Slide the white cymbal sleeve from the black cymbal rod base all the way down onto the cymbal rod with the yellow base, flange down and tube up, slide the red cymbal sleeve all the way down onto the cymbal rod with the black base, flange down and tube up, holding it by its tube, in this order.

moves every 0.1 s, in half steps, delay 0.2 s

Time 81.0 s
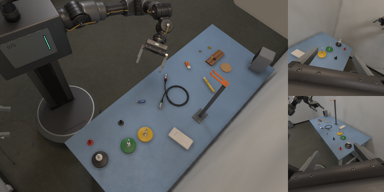C563 R383726324588543521529486406110e266723313 L524730401467541415406497535110e512727506

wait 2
Le501512492
Le503520486
R500500500 L498500498500500500460e503526482
L487510479504496500460e505512486
L473520454508492499460e509502483
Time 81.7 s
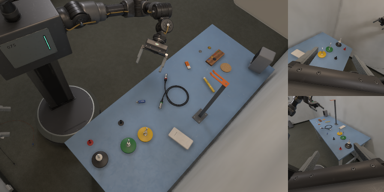C563 R383726324588543521529486406110e266723313 L524730401467541415406497535109e512730504

L457532429514488497460e515484481
L451536415516486497470e524476466
L448538413516484497500e527476456
L453536417516484499500e530506430
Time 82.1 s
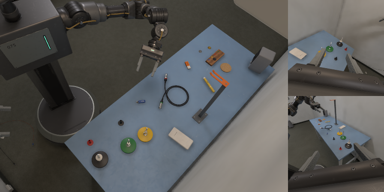C563 R383726324588543521529485406110e266723313 L517735389473548417404496529052e515728500

L453536419516484499500e530534402
L448540411516484499500e530542374
L444542403518482497500e530518366
L442542399518482497500e525496362
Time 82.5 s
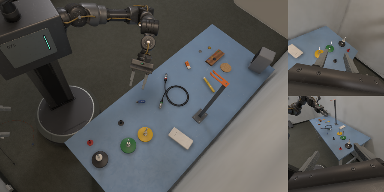C563 R383726324588543521529485406110e266723313 L508742373481557420402494518050e521732483

L442540401518482497500e519478363
L440542404520484497500e511472355
L442542405520482497500e498476346
L442544403520482497500e488470344
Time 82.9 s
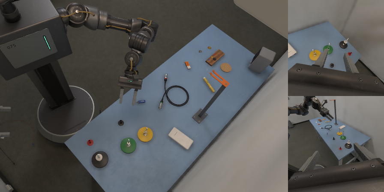C563 R383726324588543521529486406110e266723313 L497750354491566426400494506050e525730456

L440544404518482497500e476460349
L440544402518482497500e467444352
L440542404518482499500e457436358
L442544403520482499500e443430359
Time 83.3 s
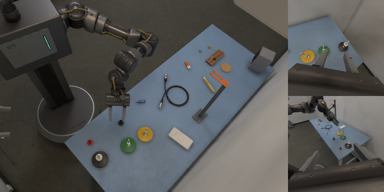C563 R383726324588543521529486406110e266723313 L487758338500574433400496496050e523725434

L442544405520482499500e433428366
L442544405518482497500e418428369
L444548409516486497500e410448383
L451552417e422484409
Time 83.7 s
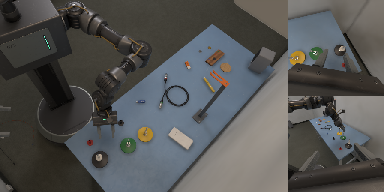C563 R383726324588543521529485406110e266723313 L476766320508582443401498484050e513712407

L460556434
L475556459500498502500
L487548483
L494528494
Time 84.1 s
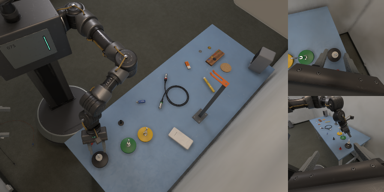C563 R383726323588543521529486406110e266723313 L467777304512585449402501479050e496709387

hold
hold
hold
hold
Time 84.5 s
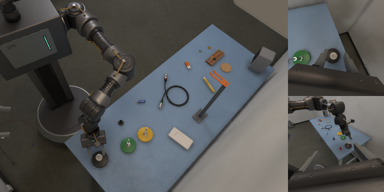C563 R383726324588543521529486406110e266723313 L466781303512585449402500478050e495711387

L502522502
L502544502
L502562502
L500564502
L500558502
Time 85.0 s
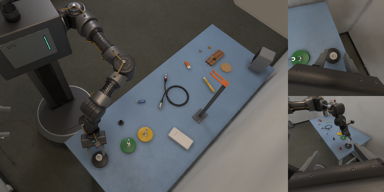C563 R383726324588543521529486406110e266723313 L467786304512585449402500478050e495716387

L500550502
L500536500
L500526500
L500514500
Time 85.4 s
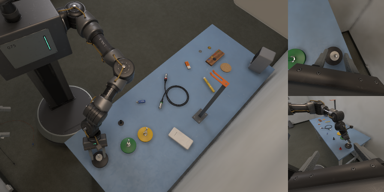C563 R383726324588543521529486406110e266723313 L467795304511585449402500478050e495721387

hold
hold
hold
L500500500500500500460
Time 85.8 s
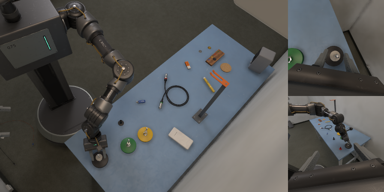C563 R383726324588543521529486406110e266723313 L467799304511585449402500478050e494723388

L500500500500500500460
L500500500500500500460
L500500500500500500470
hold
hold
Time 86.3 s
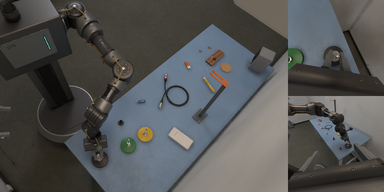C563 R383726324588543521529486406110e266723313 L467799304511585449402500478012e494723388

hold
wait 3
L500488502
L500474502
L500452500
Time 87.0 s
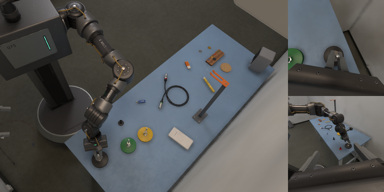C563 R383726324588543521529486406110e266723313 L467799304511585449402500478011e494723388

L500436500
L500420500
L502416504
L519426515500498500500
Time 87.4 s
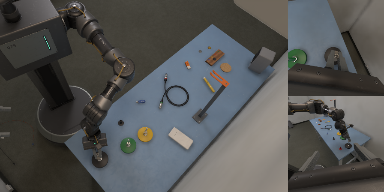C563 R383726324588543521529486406110e266723313 L467790304511585449402500478012e495719387

L540446532500494500500
L567470548500486500500
L582488561500478500500
L593498568500472500500
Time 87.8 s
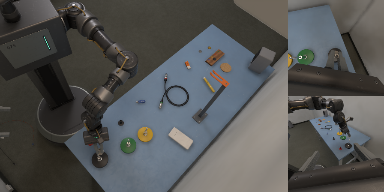C563 R383726324588543521529486406110e266723313 L473776308514585449403500475011e501710392

L593502570500472500500
L593502570500472500500e546492563
L593502570502472500500e544488559
L593502568500472500500e540472558
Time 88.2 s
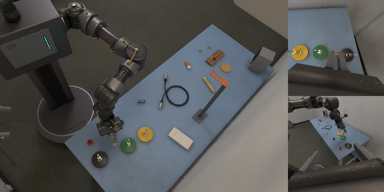C563 R383726324588543521529486406110e266723313 L488776320521585451408500460011e508710401

L593504570500472500500e536478562
Re500498500 L588506567500472500500e534486560
L580512561502476500500
L565516550502484500500
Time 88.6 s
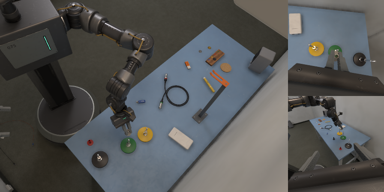C563 R383726324588543521530486406110e266724313 L508777335531585457419500442011e518706416

L553522541
L538516528
L525512518
L513506511
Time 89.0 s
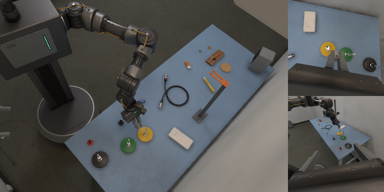C563 R383726324588543521529486406110e266723313 L519780343534585460423500436011e521708424

hold
hold
hold
hold
L520500493
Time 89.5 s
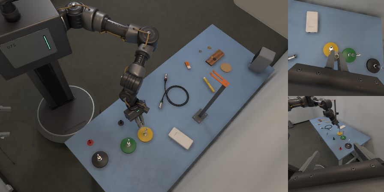C563 R383726324588543521529486406110e266723313 L520781344534585460423500436011e522708426

L537500488
L545504487
L539506489
L528506492
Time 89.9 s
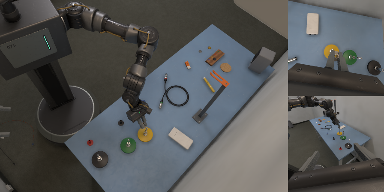C563 R383726324588543521529486406110e266723313 L525781342534585460423500436011e522709427

L516506495
L506508498
L500510500
L498510500
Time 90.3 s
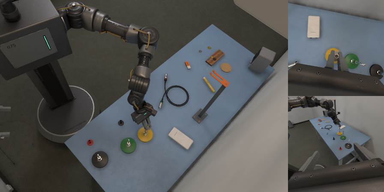C563 R383726324588543521529486406110e266723313 L529783341534585460423500436011e522710427

L500510502
L500508502
L500508502
hold
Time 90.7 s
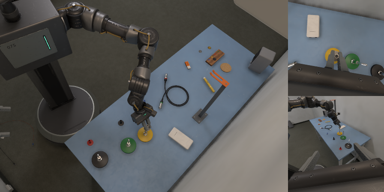C563 R383726324588543521529486406110e266723313 L529785341534585459423500436011e522711427

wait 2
L500500500
hold
L500508500
L500522500
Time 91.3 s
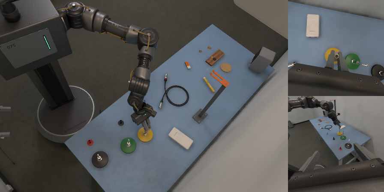C563 R383726324588543521529486406110e266723313 L529786341534585459423500436011e522711427

L500538500
L502550502
L500552502
L500546502
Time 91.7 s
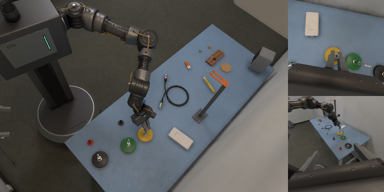C563 R383726324588543521529486406110e266723313 L529792341534585460423500436012e522715426

L502534502
L502522500
L500512502
hold
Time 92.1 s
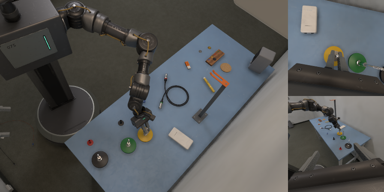C563 R383726324588543521529486406110e266723313 L529799341534585459423500436012e521719426

L500504502
hold
hold
L500502502500500500539
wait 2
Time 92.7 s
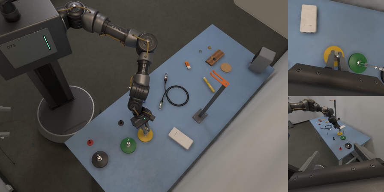C563 R383726324588543521529486406110e266723313 L529799341534585459423500436011e521719426

L500502500
hold
hold
hold
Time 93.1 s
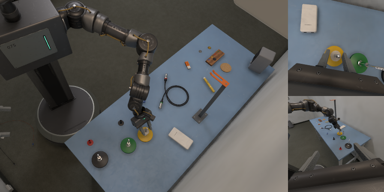C563 R383726324588543521529486406110e266723313 L529800341534585459423500436051e521720426

hold
L500480500
L500458500e502470498
L500428500
L494414498
